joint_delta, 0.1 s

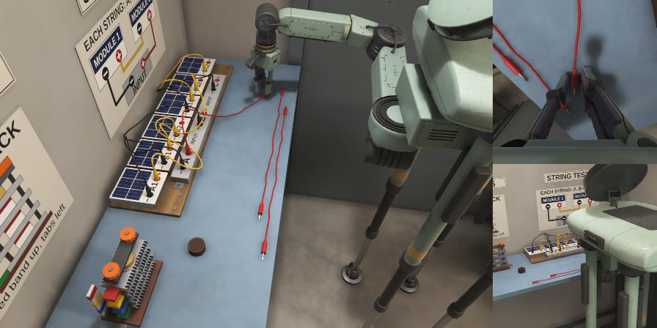R joints 98 103 -80 100 -75 97 -50, 567 -360 44, 0 0 -100, 81 -59 0, 20. Torso joints 574. Camera 499 699 806, 8 -67 -74, -99 -12 -1

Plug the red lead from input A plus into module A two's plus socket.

R500492490509492490516498
